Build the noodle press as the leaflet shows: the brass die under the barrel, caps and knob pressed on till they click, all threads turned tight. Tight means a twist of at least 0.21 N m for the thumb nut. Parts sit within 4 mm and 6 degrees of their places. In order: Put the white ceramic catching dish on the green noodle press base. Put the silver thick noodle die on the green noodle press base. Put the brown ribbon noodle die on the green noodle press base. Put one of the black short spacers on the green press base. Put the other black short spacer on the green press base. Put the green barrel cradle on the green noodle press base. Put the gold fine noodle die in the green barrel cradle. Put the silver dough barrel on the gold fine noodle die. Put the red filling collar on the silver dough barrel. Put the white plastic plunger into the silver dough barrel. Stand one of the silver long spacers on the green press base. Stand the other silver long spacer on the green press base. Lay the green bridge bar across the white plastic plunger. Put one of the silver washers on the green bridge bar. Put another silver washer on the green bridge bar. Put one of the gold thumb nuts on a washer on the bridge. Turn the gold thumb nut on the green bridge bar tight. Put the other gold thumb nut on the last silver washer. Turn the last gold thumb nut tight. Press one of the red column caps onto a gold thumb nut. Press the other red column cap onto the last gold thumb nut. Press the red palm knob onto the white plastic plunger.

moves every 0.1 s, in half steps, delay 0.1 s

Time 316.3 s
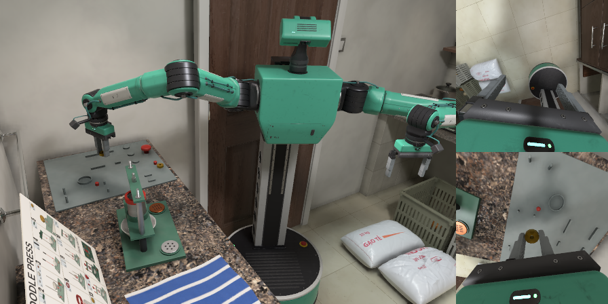C528 R386662543499600500412499547029e470575515 L659656512501600500400501494110e729620569

R531466419499464498500
R534466420500464500500
R536466422498464501500
R538466421497462499500
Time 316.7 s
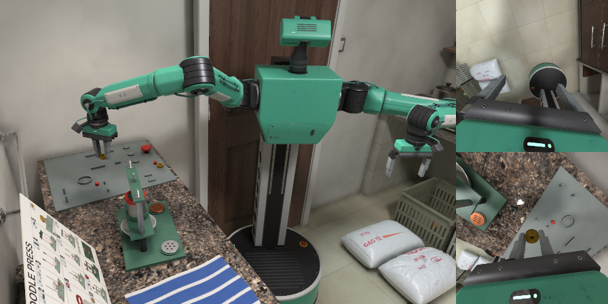C528 R392655527499600501403499524029e479572513 L659656512501600500400501494110e729620569

R539466423499462498500
R537466425500464500500
R540466427500464500500
R541466431500464500500
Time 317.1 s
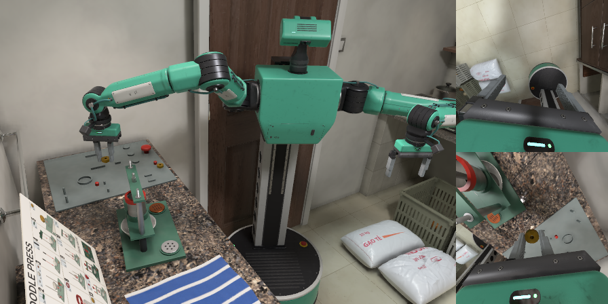C528 R400648509499600500400499496029e490568512 L659656512501600500400501494110e729620569

R542466432500464500500
R544466432499462498500
R545466436499462498500
R543466438497464499500
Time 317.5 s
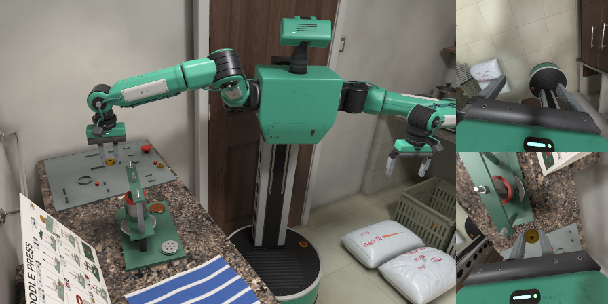C528 R410641494499600500405500468029e499566512 L659657512501600500400501494110e729620569

R544468440500464500500
R547468441500464500500
R549466443499464498500
R548466445500462500500
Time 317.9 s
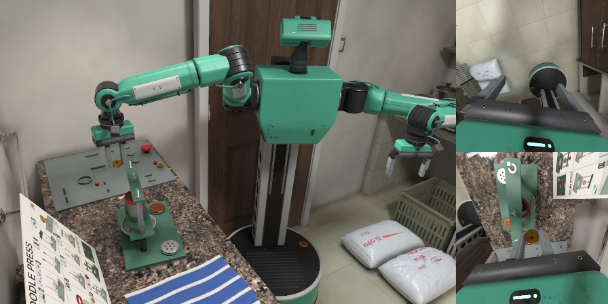C528 R422633478500600500420500440029e507563513 L659657512501600500400501494110e729620569

R546468448500462500500
R548474445499464498500
R546482446499464498500
R545494448498464501500
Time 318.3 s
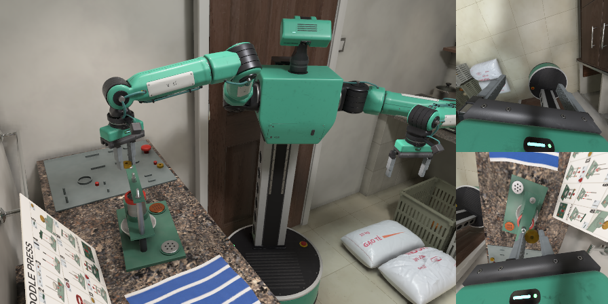C528 R431627468500600500437500422029e511562513 L659657512501600500400501494110e729620569

R541514456498470501500
R533532465499476498500
R517538480499486498500
R506534494500494500500
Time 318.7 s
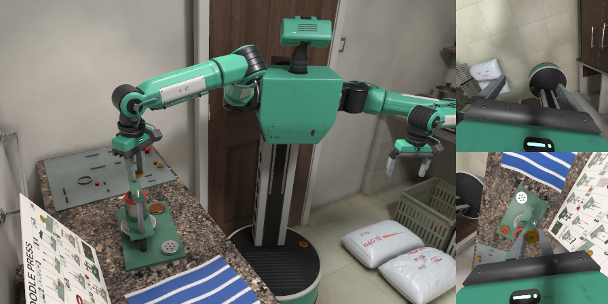C528 R440630457500600500457500410029e514564512 L659657512501600500400501494110e729620569

R501520502
hold
R499498503
hold
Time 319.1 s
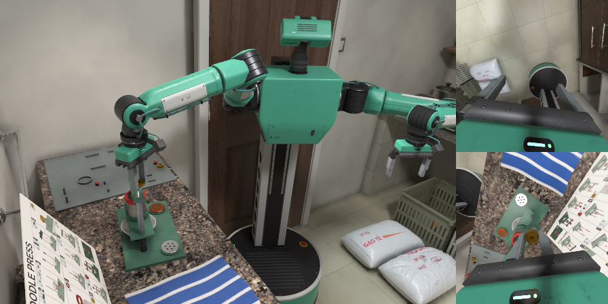C528 R441635456500600500459500409029e515566511 L659656512501600500400501494110e729620569

hold
hold
hold
R497498503
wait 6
R497500503
R493502504
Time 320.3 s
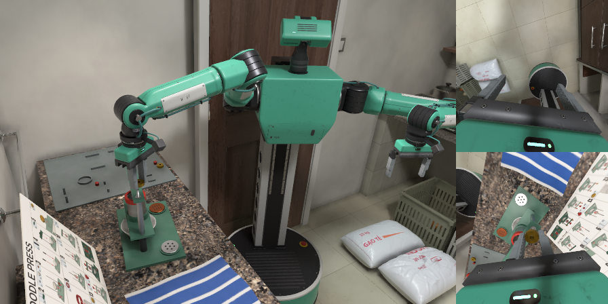C528 R441635456500600500459500409029e514566511 L659657512501600500400501494110e729620569

R492506502
R492506502
R495508504
R499508503
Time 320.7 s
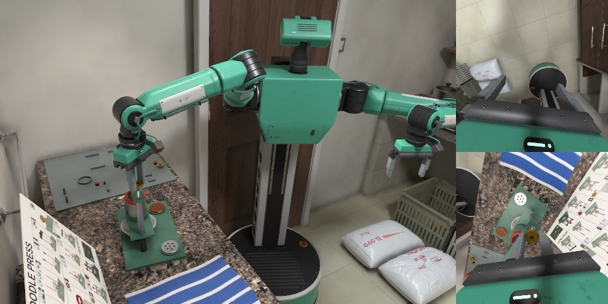C528 R439636456500600500459500409029e513567510 L659657512501600500400501494110e729620569

R499508503
R499506503
R499508503
R499508503
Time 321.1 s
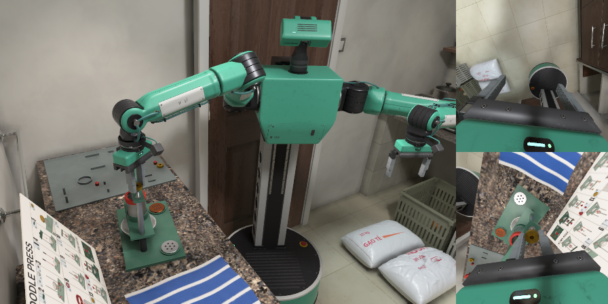C528 R439638456500600500459500409029e513567510 L659657512501600500400501494110e729620569

R499508503
R499508503
R499508503
R499508504
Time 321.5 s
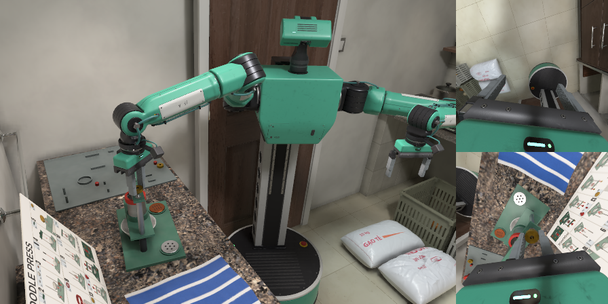C528 R439640456500600500459500409029e513568509 L659657512501600500400501494110e729620569

R499508504
R499506503
R499506503
R499508503
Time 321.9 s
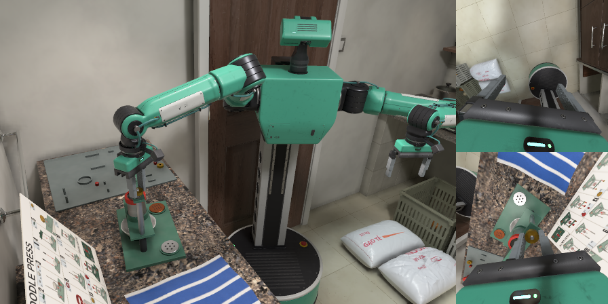C528 R439642456500600500459500409029e513569509 L659657512501600500400501494110e729620569

R499506503
R499498503
hold
hold
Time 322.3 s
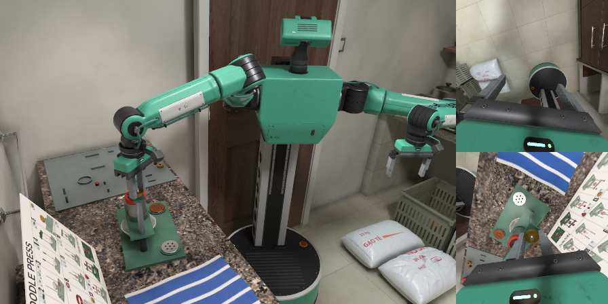C528 R439643456500600500459500409029e513569509 L659657512501600500400501494110e729620569

hold
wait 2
R499498503500542500500
R499498503500586500500
R499498503500602500500
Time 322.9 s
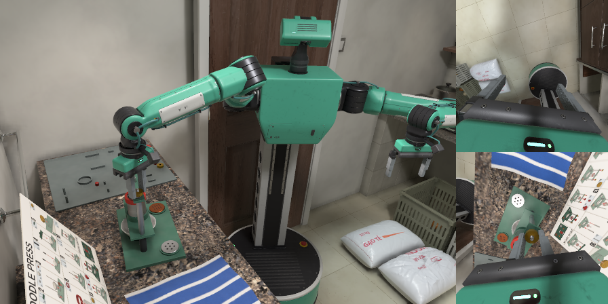C528 R439643456500600500440500420029e514570508 L659657512501600500400501494110e729620569

R499498503500604500500
R499498503500604500500
R499498503498598501500
R498498501500574500500
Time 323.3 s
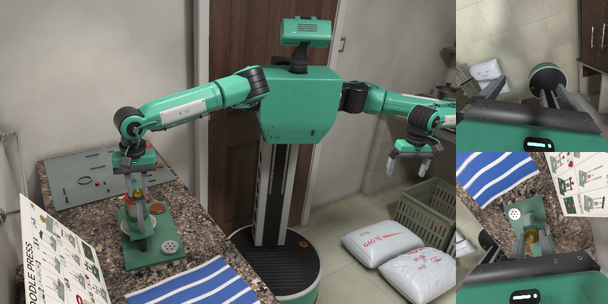C528 R439643456500600500401500485029e517576506 L659657512501600500400501494110e729620569

R498498501500548500500
R496498501499536503500
R496498501499534503500
R496498501500534500500
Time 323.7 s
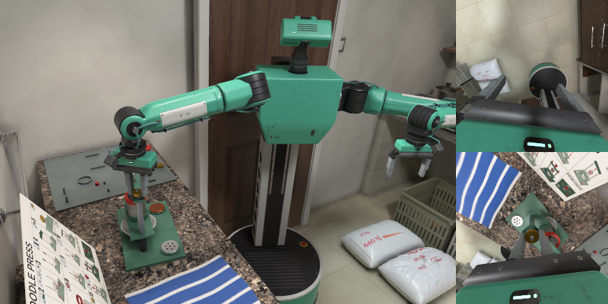C528 R439643456500600500403500523029e518579504 L659656512501600500400501494110e729620569

R496498501500538500500
R496498501499562503500
R496498501499588503500e505516494
R496498501500602500500
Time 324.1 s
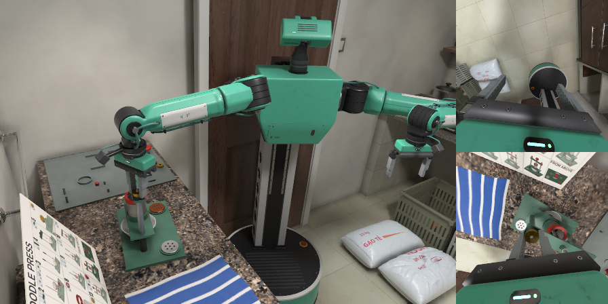C528 R440643456500600500419500559029e519582503 L659657512501600500400501494110e729620569

R496498501500604500500
R495498504501602502500
R495498504501602502500
R495498504501604502500
